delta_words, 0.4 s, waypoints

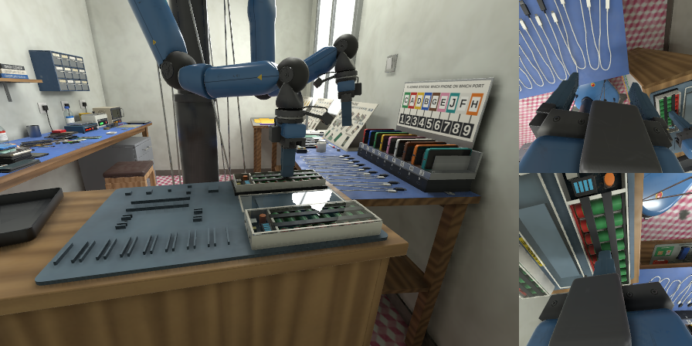R 71 193 565, 0 100 0, -20 0 98, 0. L 291 95 803, 12 99 -9, -33 -4 -94, 94. Base. Camera 1102, 0 33 94, 100 -1 0

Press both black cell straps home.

R right 1 down 13 near 11 tipaway 0 L left 2 tipaway 0 B500500500
